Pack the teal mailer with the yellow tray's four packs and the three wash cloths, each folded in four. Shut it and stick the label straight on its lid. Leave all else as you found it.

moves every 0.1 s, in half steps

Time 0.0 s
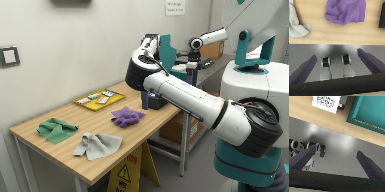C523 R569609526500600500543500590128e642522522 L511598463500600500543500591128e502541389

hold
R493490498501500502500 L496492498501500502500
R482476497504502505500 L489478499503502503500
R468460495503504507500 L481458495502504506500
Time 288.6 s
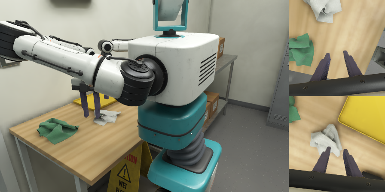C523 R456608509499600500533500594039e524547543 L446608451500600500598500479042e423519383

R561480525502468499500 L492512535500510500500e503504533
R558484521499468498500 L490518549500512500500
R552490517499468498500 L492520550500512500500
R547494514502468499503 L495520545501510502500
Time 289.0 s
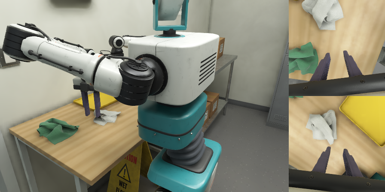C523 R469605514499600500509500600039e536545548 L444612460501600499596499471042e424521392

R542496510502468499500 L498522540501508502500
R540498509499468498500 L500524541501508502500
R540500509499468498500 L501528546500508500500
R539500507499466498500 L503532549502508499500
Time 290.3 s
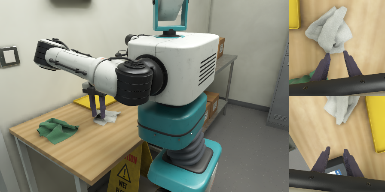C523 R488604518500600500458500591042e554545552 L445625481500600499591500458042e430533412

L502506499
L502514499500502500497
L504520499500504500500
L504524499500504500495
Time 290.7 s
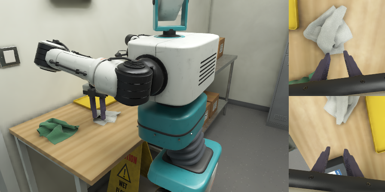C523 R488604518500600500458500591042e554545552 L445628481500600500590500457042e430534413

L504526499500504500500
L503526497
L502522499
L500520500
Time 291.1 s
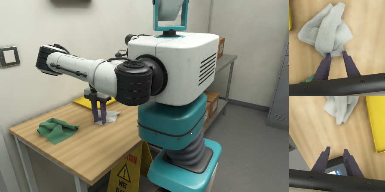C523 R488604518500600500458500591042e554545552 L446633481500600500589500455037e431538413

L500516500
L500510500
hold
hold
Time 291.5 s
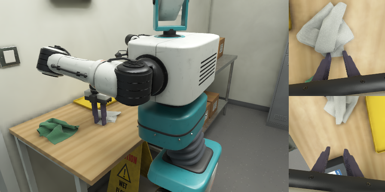C523 R488604517500600500458500591042e554545552 L446635481500600500590500455037e431539413

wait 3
L500508500
L500508500500502500500
L499510498501502502500
L499510498501500502500
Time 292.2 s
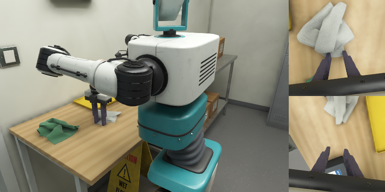C523 R488604517500600500458500591042e554545552 L446635481498600501589502455037e430538413

hold
hold
L500508500499500498495
hold
hold
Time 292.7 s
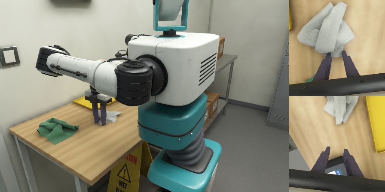C523 R488604517500600500458500591042e554545552 L446635481498600502589503455032e430538413

hold
L500508497499500498494
hold
L502508496497500500495
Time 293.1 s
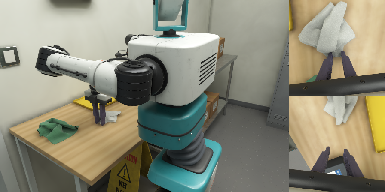C523 R488604518500600500458500591042e554545552 L446635481498600502589503455026e430538413

hold
L503508497499500498494
hold
L502508496497500497494
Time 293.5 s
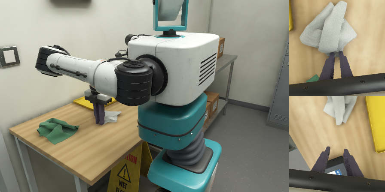C523 R488604517500600500458500591042e554545552 L446635481498600502589503455016e430538413

hold
L502508496497500500497
hold
hold
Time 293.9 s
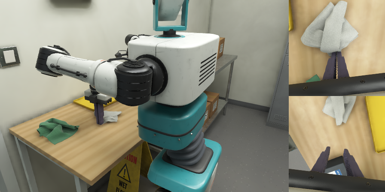C523 R488604518500600500458500591042e554545552 L446635481498600502589503455005e430538413

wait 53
L502506496
L502500496497500497500
L502492496497500497495e501492502
Re500492500 L503486497497500497500
L503478495
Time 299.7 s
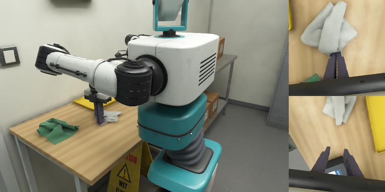C523 R488604518500600500458500591042e554545552 L446633481499600501589501455004e430537413

L501472489499500498500
L502468486
L503466482
L505466481
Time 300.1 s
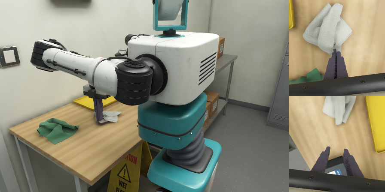C523 R488604518500600500458500591042e554544552 L447627478500600500589500455002e429532409

L505466481
L503468482
L503468482
L503474485
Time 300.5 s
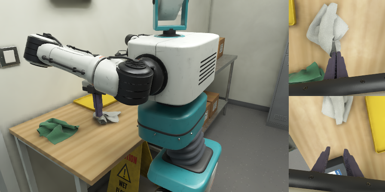C523 R488604518500600500458500591042e554544552 L447620474500600500589500455002e427528405

L501482489
L501490494
hold
hold
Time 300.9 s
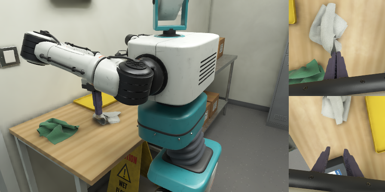C523 R488604518500600500458500591042e554544552 L448616472500600500589500455002e427526403

hold
hold
L503488500500504500500e504488502
L507472502500506500500e507478502
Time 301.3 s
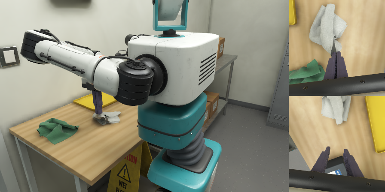C523 R488604518500600500458500591042e554544552 L448614472500600500589500454002e427525403

L510454502500510500500
L512442503500514500500
L512436503500514500500
L512436503497514500500
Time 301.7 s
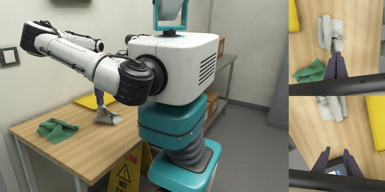C523 R488604518500600500458500591042e554544552 L451603473500600501585500447002e428520403

L514436504497514500500
L514438504500514500500e513468500
L511438504500514500500
L511436504500514500500
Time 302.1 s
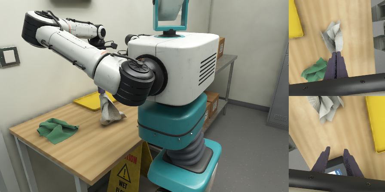C523 R488604518500600500458500591042e554545552 L453589474500600500578500438002e431513403

L512436506500514500500
L511438504500514500500
L509438505500514500500e515472503
L509436505499514498500e517472505
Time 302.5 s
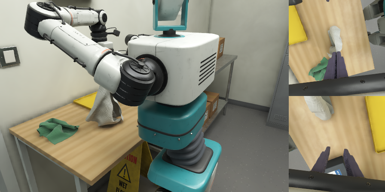C523 R488604518500600500458500591042e554544552 L456573475500600500570500429002e434508403

L509436505500514500500e517476505
L509438505500514500500e518478506
L509436505500514500500e519478508
L509438505500514500500e519478508
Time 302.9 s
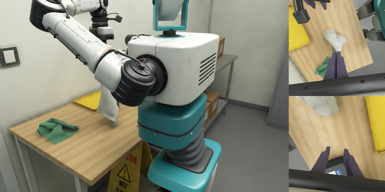C523 R488604518500600500458500591042e554544552 L458559476500600500562500422002e438503404

L507450505500512500500
L505466503500508500500
L501484502500504500500
L500496500
